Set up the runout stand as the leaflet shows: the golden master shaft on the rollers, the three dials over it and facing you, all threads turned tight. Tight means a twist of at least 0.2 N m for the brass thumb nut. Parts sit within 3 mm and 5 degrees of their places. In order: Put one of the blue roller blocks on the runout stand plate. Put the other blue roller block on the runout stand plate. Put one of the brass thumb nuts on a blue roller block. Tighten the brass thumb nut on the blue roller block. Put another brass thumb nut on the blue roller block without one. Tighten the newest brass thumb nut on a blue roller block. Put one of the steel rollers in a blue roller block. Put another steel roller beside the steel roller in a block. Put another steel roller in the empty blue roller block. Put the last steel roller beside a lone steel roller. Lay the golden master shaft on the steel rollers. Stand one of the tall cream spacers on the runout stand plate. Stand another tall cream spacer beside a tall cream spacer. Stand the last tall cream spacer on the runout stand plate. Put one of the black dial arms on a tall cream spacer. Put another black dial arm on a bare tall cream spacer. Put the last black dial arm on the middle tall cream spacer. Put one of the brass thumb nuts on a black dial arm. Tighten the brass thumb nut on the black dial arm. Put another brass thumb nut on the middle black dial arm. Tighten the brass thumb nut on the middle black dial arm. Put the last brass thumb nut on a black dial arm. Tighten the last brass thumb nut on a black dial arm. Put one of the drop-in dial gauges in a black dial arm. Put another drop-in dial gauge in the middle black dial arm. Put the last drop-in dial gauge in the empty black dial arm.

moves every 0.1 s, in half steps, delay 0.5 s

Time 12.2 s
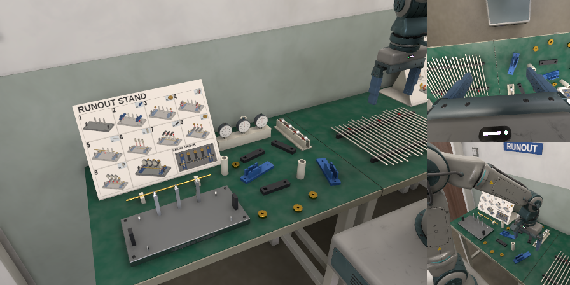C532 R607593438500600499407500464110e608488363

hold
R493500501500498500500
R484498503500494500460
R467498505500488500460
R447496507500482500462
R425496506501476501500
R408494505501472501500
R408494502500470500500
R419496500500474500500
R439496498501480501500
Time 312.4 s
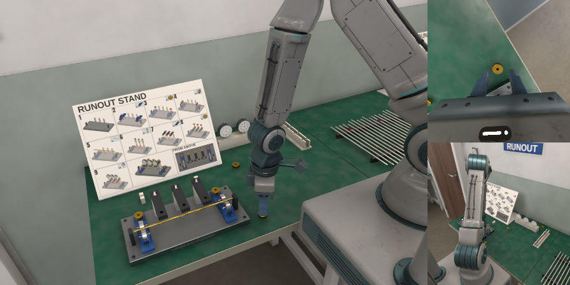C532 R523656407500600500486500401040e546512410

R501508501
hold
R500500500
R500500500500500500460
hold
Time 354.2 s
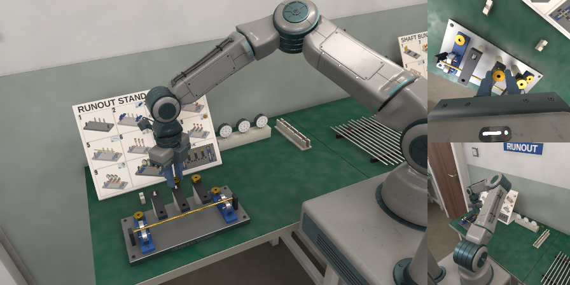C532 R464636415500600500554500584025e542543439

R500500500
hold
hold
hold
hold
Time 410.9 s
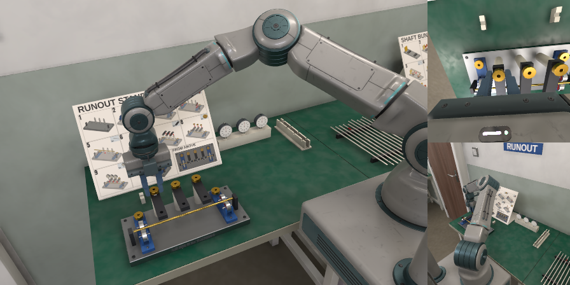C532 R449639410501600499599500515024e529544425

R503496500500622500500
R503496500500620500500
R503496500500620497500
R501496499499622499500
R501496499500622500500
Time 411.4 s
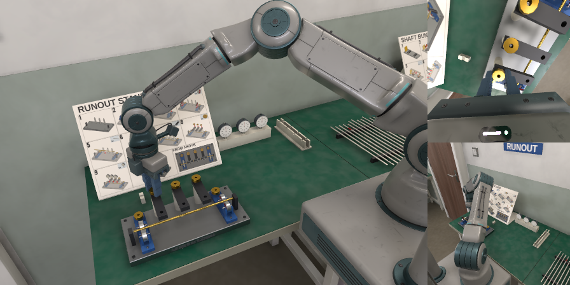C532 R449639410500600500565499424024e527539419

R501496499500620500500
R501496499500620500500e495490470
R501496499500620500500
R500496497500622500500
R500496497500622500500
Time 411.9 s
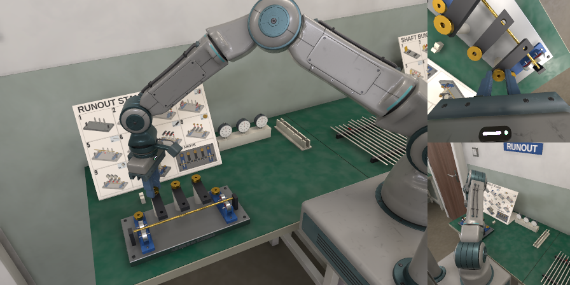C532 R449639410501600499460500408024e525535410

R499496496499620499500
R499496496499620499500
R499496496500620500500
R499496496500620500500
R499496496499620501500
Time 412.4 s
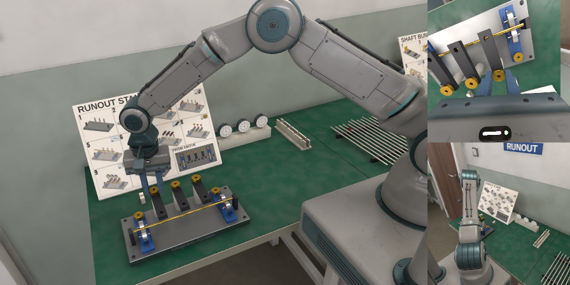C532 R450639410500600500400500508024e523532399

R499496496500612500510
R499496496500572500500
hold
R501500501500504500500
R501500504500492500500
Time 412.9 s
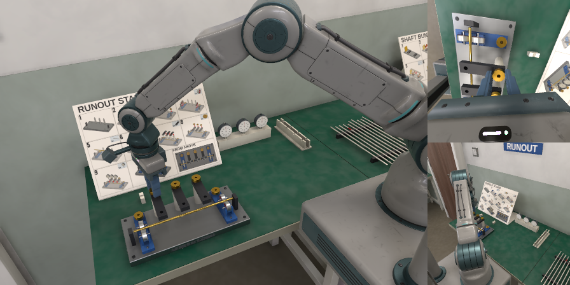C532 R450639410501600500454501589024e521532391

R501500501500450500500
R501500501500404500500e509496537
R501500501500382500500
R500500503501380501500
R500500500501380501500
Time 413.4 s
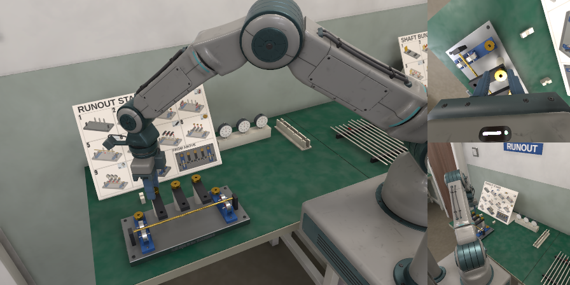C532 R450639409501600500506500600034e519532386

R501500499500380500500
R501500499499380499500
R500500500500378500500
R501500501500378500500
R501500501500380500500e510510542
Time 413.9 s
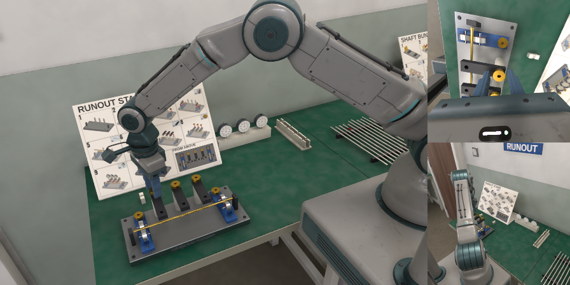C532 R450639410501600500432500574034e521531393

R501500501500380500500
R501500501500380500500
R501500499500380500500
R500500500500380500500
R501500501500378500500
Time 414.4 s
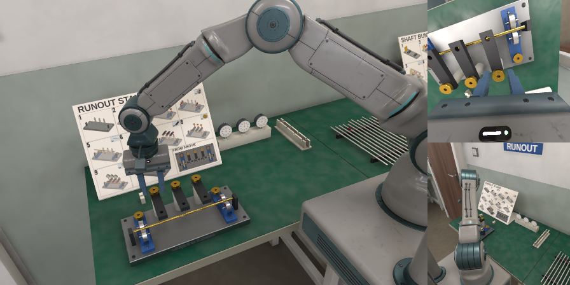C532 R450639410501600500408501460034e524533405

R501500501500378500500
R500500500500380500500e508522536
R500502500500380500500
R501500501500380500500
R501500499500378500500
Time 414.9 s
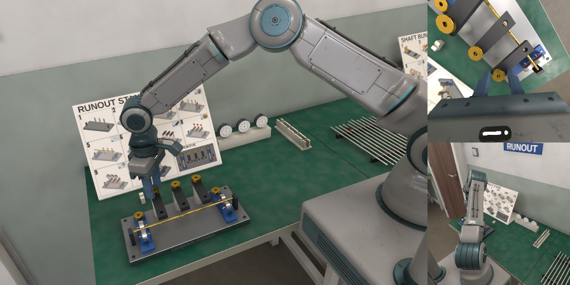C532 R450639410500600500485500401034e526535413

R500500500500378500500
R500502500500380500500
R501500501500380500500e507526529
R501500499500378500500
R500500500499380501500
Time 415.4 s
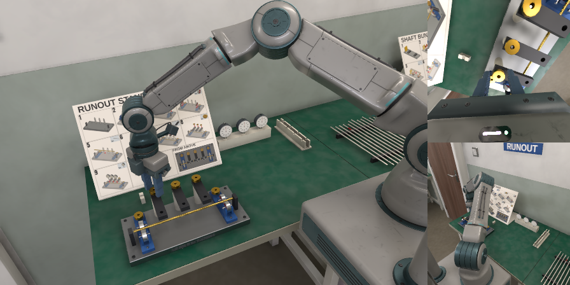C532 R450639410501600499583499444034e528541421

R500500500499388501465
R501500501500428500500
hold
hold
hold
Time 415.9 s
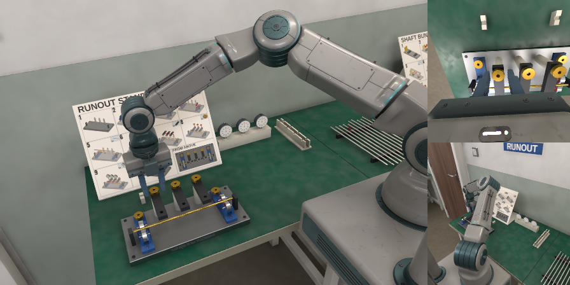C532 R450639410501600500580499560034e530548429

hold
R501500501500550500500e499494496
R501500501500600500500
R501500501500620500500
R501500501501622499500
R501500501501622499500e496478477
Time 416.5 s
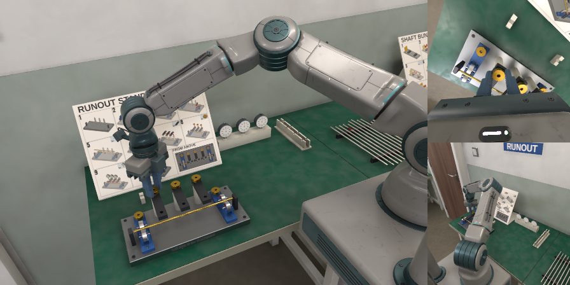C532 R450639410501600499548500588025e530550431

R501500501501622499500
R501500501501622499500
R501500501501622499500
R501498501501622499500
R503498500499622499500
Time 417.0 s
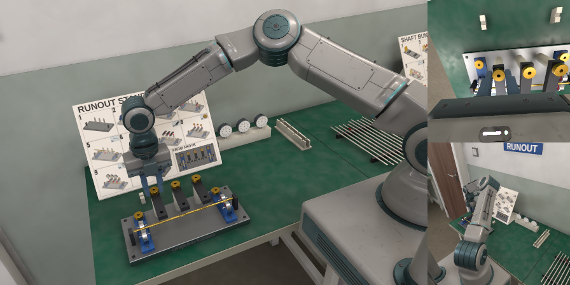C532 R450639409500600499596500527025e529545427

R503498500499622499500e494482473
R503498500499622499500
R503498500500622497500
R503498500500620497500
R501498499500620500500
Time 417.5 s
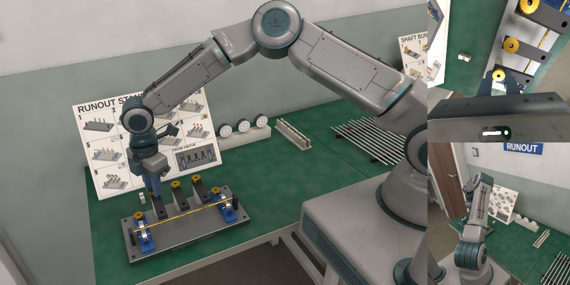C532 R449639410500600500557500418025e527538418

R501498499500622500500e493488468
R503498497500622500500
R503498497500620500500
R500498497499620499500
R500498497499622499500
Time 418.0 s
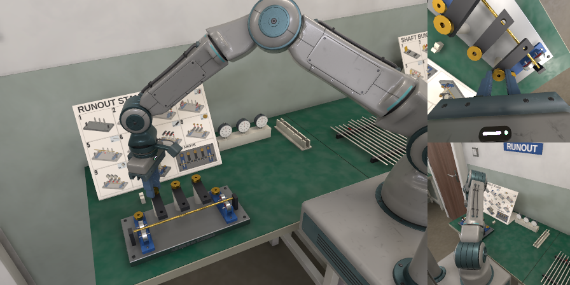C532 R449639410501600500460500408025e525535411

R499498496500622500500
R499498496500620500500
R499498496500620500500
R499498496500620500500
R497498494500620500500e492502470
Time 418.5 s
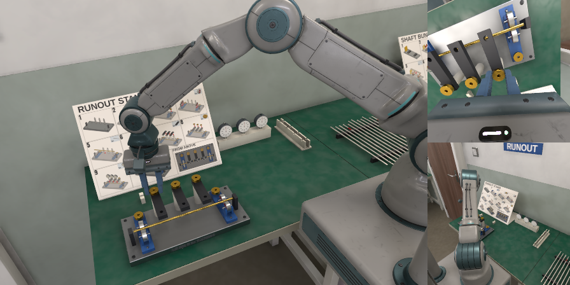C532 R450639410501600500400501508025e523532399

R497498494500612500510e492504467
R497498494499572501509
hold
R501500504500504500500
R501500504500492500500
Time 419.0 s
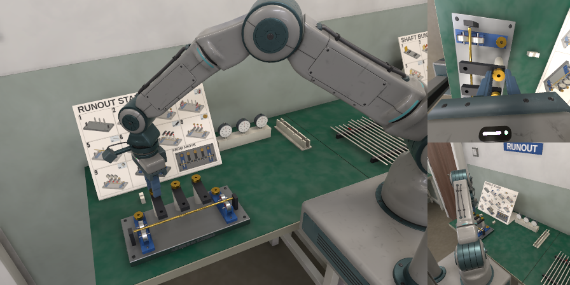C532 R450639410501600500454500589025e521531391

R501500501500450500500
R501500501500404500500
R501500501500382500500
R500500500500380500500
R500498500501380501500
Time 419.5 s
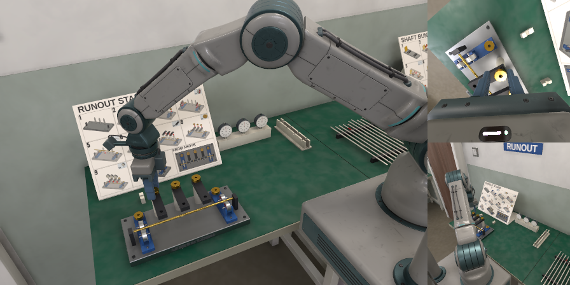C532 R450639410500600500506500600034e520532387

R501498501501378501500
R501500501500378500500
R500502500499380499500
R500500500500380500500
R501498501500380500500
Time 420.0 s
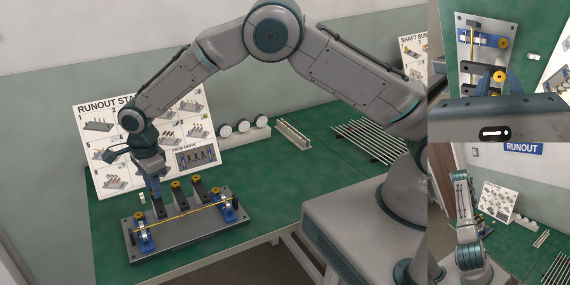C532 R450639410501600500425501566034e522531395

R503500500500380500500
R501502501500380500500
R500500500500378500500
R500500500500378500500
R500500500500380500500e509518540
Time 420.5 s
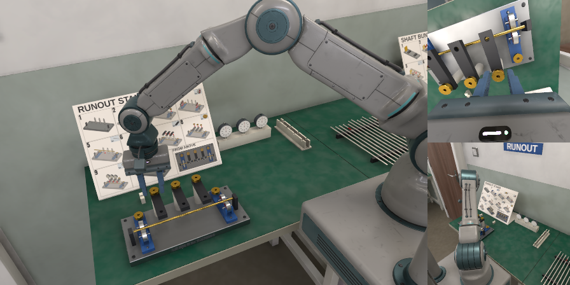C532 R449639410501600500404500471034e523532402

R501500501500380500500
R501500501500380500500
R501502499500380500500
R500500500500378500500
R501500501500378500500
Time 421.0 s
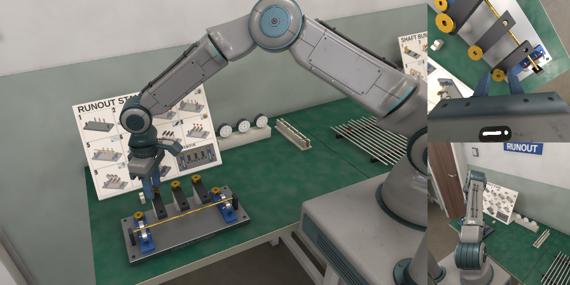C532 R450639410501600500497500400034e526537414

R501500501500380500500
R501500499500380500500e507526532
R501500499500378500500
R501502501500380500500
R500500500499380501500
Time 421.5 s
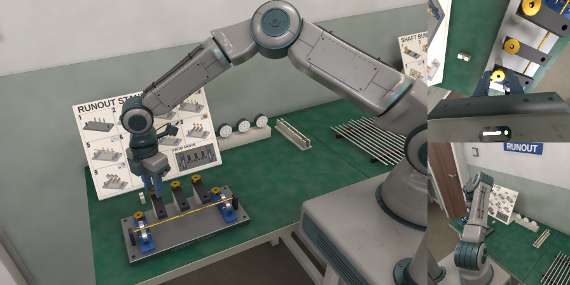C532 R450639410501600500589499454034e528541422

R500500500499386501466
R501500501500428500500
hold
hold
R503500500500500500500
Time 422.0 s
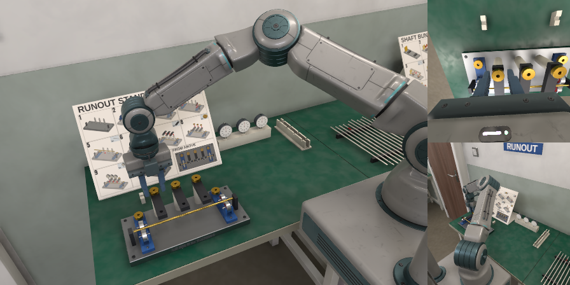C532 R450639410501600500586499550034e529547428

hold
hold
R503500500500552500500
R501500501500602500500e497486487
R501500501500622500500
R501500501500622500500
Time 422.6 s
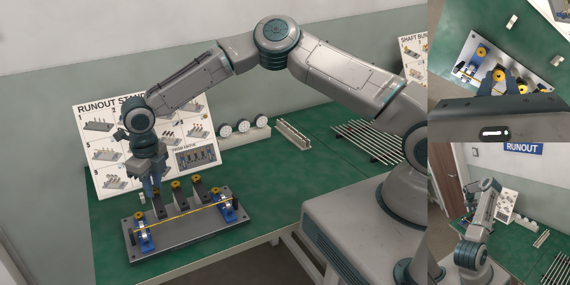C532 R449639410500600500547500588024e530549430

R501500501500622500500
R501500501500622500500
R503500500499622499500
R503500500500622497500
R503500500500622497500e493482471
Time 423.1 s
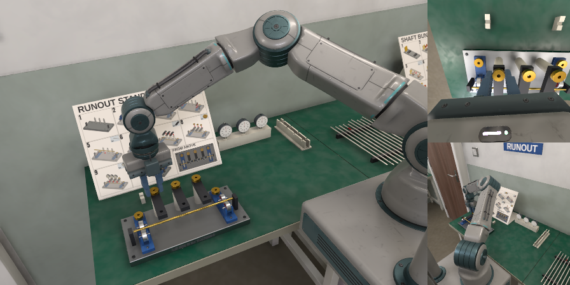C532 R449639410500600500593500538024e529547428

R503500500501624499500
R503500500500624500500
R503500500499622499500
R501500499499622499500
R501500499499622499500
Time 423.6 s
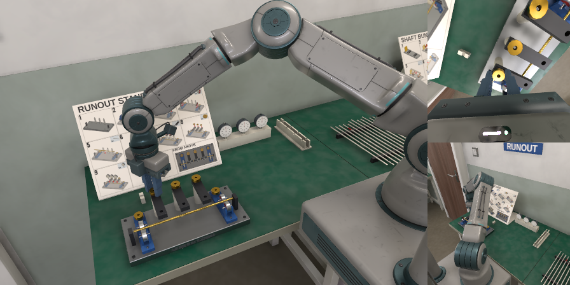C532 R449639410500600500566500425024e527539419

R501500499500622500500e492488470
R501500499500620500500
R501500499499620499500
R501500499499622499500
R500500497500622500500
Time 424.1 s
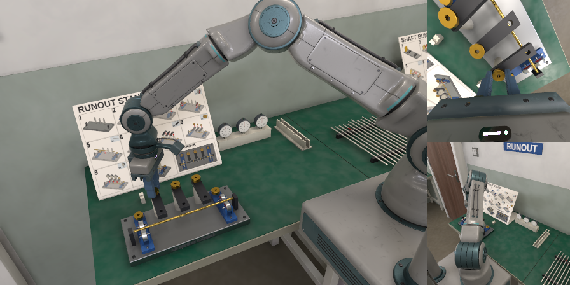C532 R450640410500600500460500408024e525535410

R500500500500484500500
hold
hold
hold
hold
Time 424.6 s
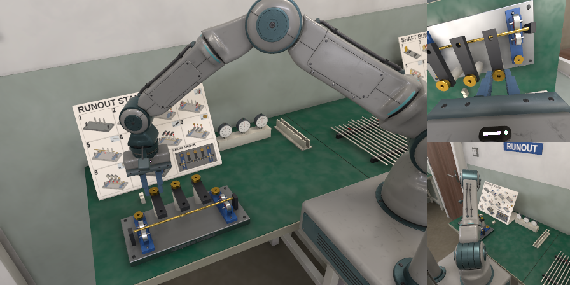C532 R450640410501600500400501495025e523532401

R500498503500548500500
R499498501500596500500
R500498503500616500500
R500498500500612500500
R500498500500586500500
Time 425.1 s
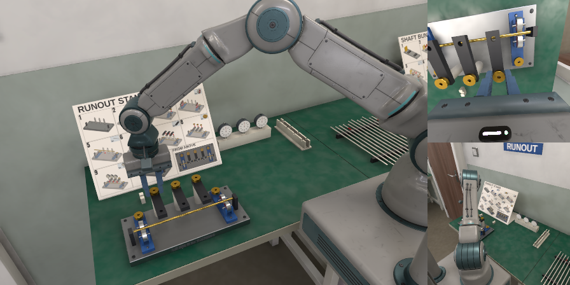C532 R450640409501600499406501467024e523533403

R500498500501554499510
R500500500501526499509
R500500500
hold
hold
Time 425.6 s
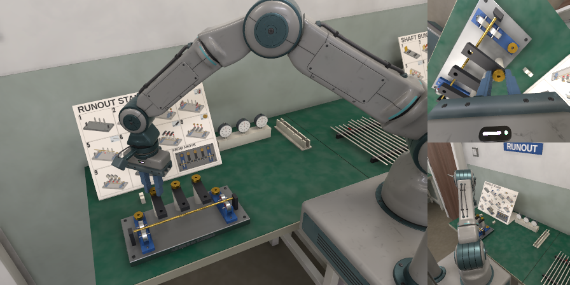C532 R450640410500600499415501553025e521532395

hold
R500492500
R501482501
R504466504499496501500
R512454513500490500500
R525450531500476500500
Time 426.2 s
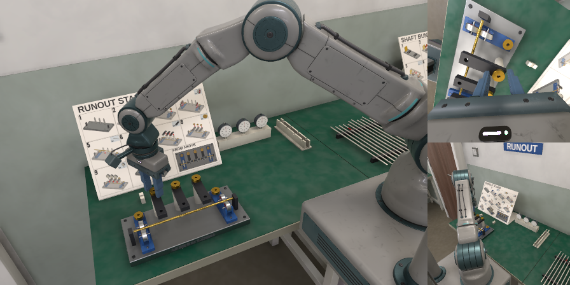C532 R450640410501600500422501562034e521532394

R538458552500460500500
R551476575500442500500e543472558
R561490590501430499500
R568498597501426499500
R568500597500424500500
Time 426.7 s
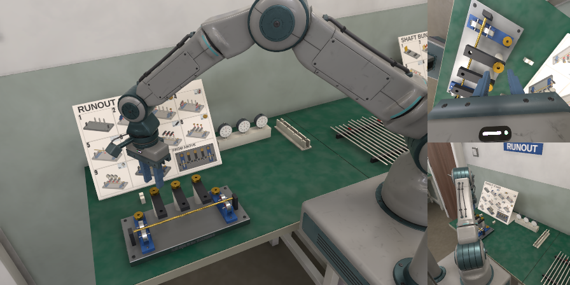C532 R451632412501600500418501558034e524528394

R568500597500424500500
R568500597503424500500
R568500597503422500500
R568500597501422499500
R568502597500424497500
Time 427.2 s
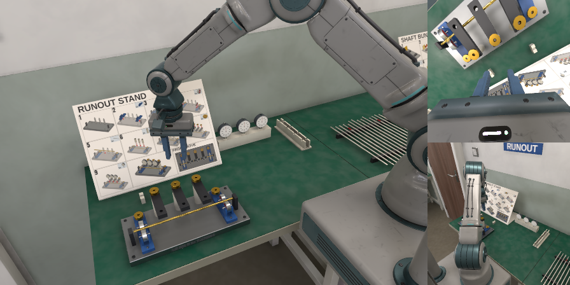C532 R466627434501600500400501503034e535521408

R568500597500424500500
R568500597500424500500
R568500597501424499500
R567500596501422499500e560526559
R567500596501422499500
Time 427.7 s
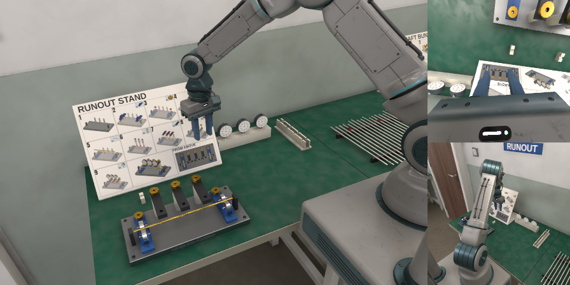C532 R484627460500600501423501436034e549519425

R570502596500426500500
R564506590500430500500
R551514572501442499500
R538520555501456499500
R522520531500474500500
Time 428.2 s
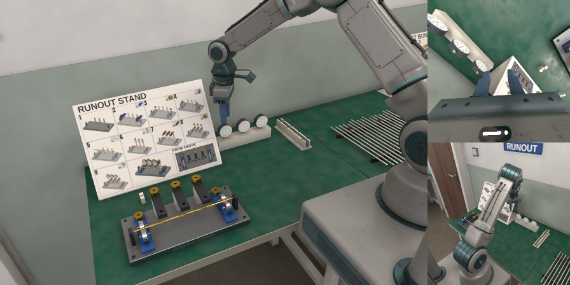C532 R504627488500600501491501400034e568526444

R510518515500488500500
hold
R499504501
R500500500
hold
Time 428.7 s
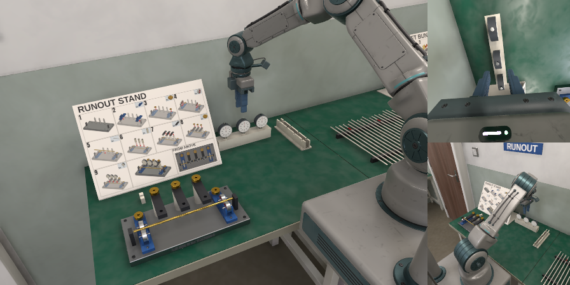C532 R516630505500600500536500407034e576533452

R500500500
R501508499
R501520499
R503538497
R503550497
R503556497
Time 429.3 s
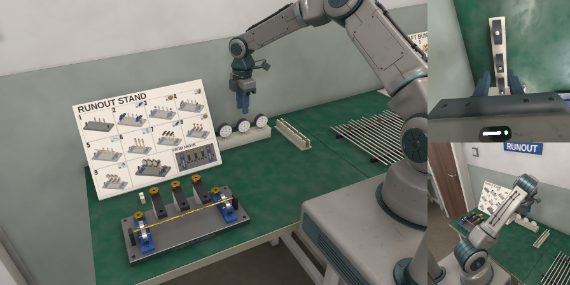C532 R517632506500600500538500408034e577535454

R501552499
R500538500
R500520500500502500500
R500508500
hold
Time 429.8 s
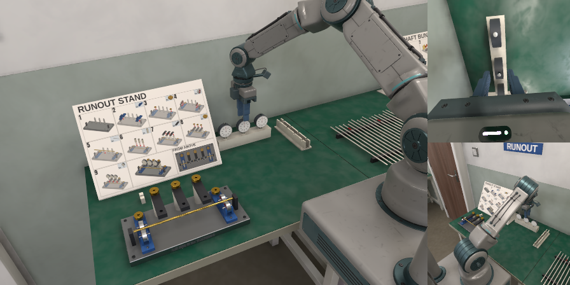C532 R517643506500600500538500408034e576540456

hold
R500498500500500500466
hold
R500500500
hold
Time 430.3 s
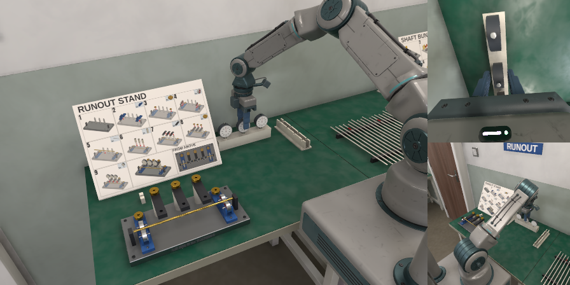C532 R517648506500600500537500407034e575543457

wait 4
R500502500
hold
hold
R500496500
R500488500
R500472500
R500458497
R498444494
R492434485
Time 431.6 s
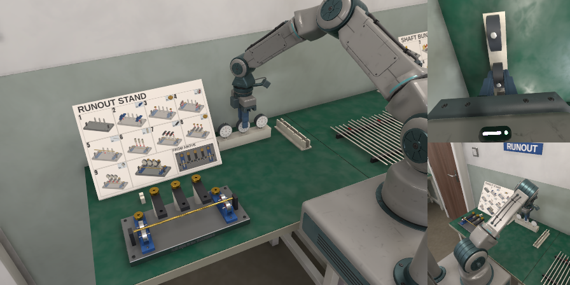C532 R517648506500600500537500407017e575543457

R484434466
R471440446e499456472
R458452422
R451462409
R446468401
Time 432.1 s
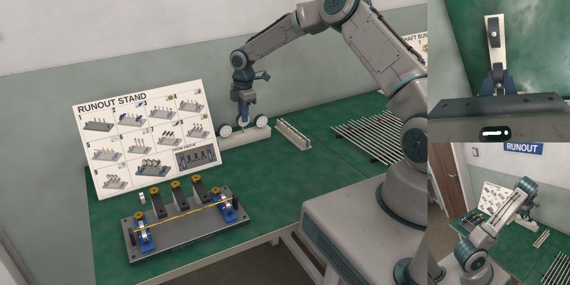C532 R517638505500600500537500407017e576536454

R445472399
R444474398
R444476398
R445478396
R445482396
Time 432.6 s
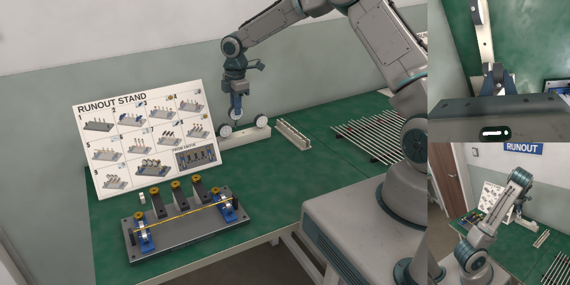C532 R507625487500600500537500407017e573523444

R445486396
R445486399
R445490399
R445492399
R445496396
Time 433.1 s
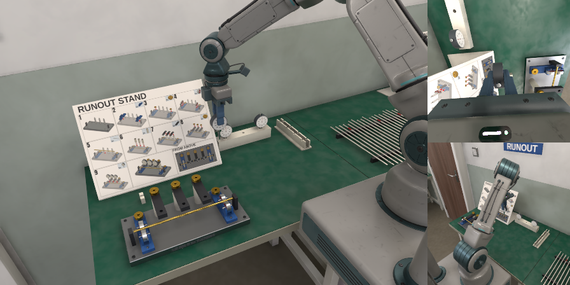C532 R493619462500600500537500407017e566517434

R445496396e455508470
R444500398e453514472
R445504399499498501500e450516465
R446508401
R450512405
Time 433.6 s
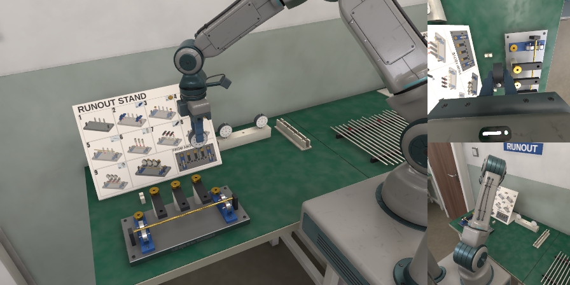C532 R479616434500600500537500407017e555514424

R459520424
R469524444
R484522466
R492516485
R499510496
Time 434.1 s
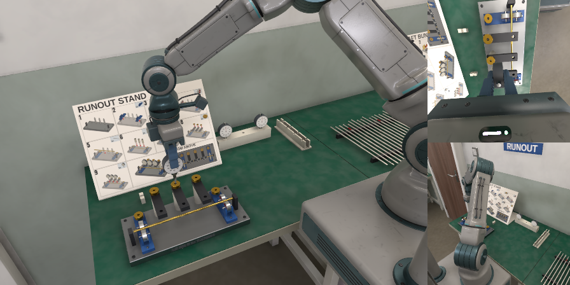C532 R462617404500600500538500408017e539519412

hold
hold
hold
hold
hold
